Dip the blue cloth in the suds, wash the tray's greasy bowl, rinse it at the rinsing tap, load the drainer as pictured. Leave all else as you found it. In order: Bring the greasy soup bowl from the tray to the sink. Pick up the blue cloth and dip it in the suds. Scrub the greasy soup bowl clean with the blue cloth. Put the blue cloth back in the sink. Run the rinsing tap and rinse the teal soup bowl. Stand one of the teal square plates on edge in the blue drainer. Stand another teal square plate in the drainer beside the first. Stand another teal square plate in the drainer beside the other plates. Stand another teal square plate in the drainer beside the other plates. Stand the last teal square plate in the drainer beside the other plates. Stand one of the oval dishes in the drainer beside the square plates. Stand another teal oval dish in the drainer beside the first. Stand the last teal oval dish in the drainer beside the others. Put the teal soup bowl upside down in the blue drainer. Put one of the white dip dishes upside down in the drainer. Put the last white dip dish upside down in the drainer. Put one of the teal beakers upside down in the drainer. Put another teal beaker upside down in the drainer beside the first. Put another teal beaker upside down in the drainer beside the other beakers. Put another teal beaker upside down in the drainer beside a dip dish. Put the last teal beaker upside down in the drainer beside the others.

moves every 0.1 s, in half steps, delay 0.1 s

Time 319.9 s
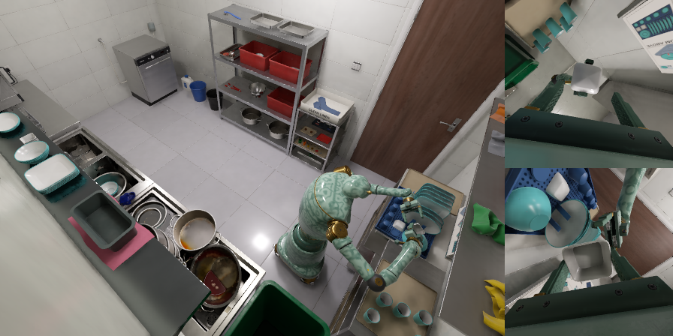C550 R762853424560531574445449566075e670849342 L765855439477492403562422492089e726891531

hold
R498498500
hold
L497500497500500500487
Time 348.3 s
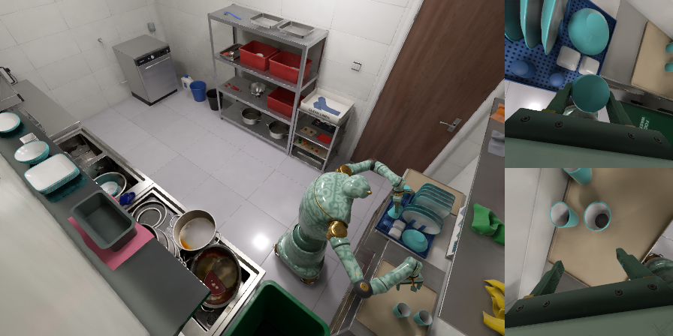C550 R726878339518593467402521505097e649840333 L760875474525590465442486420060e735852560

R482514449479522520500 L534506562525508477500
R482512449479520520500 L547512565517504485500
R482512449479520520500 L562520573508502491500
R484512452479520520500 L571526577
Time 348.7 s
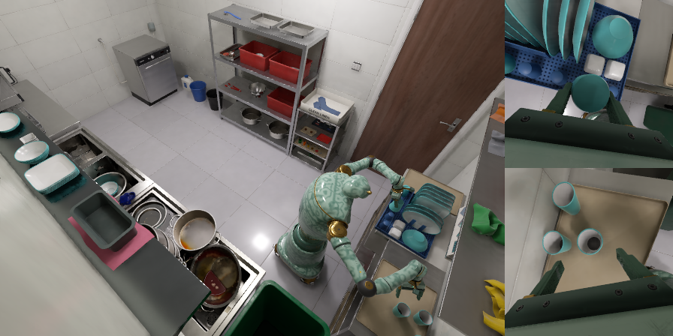C550 R723880329501589454402510516097e653839335 L769878487533591474438499421060e731853566

R485516454482520519500 L575528578500500498500
R493524458484516515500 L577528578
R500536463489510512500 L577526578
R505538475492506507500 L574526575
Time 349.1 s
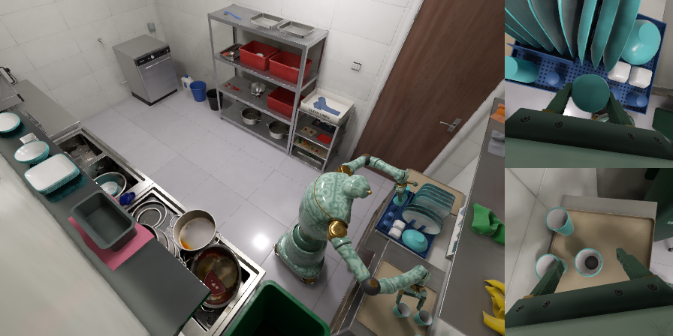C550 R722886319485583446404500528097e659841337 L786884503532591474438500422060e726856573

R507532485 L572524573
R505522495 L561520560
R502510498 L542514544
L524506523
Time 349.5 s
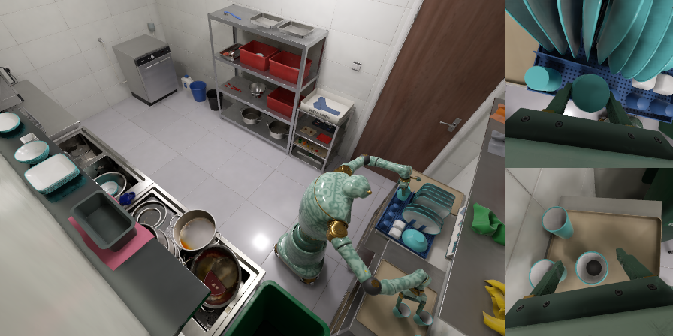C550 R723891317483581444404500529097e661844337 L799889516533591474438499422060e725858573

hold
L502498500
hold
hold
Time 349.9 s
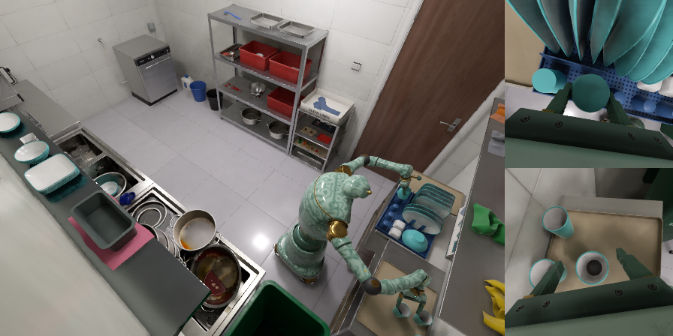C550 R723891317484581444404500529097e661844337 L800889518533591474438500421060e725858573

hold
R498508500 L498510500
R498518500 L498526502
R500530502 L496542501
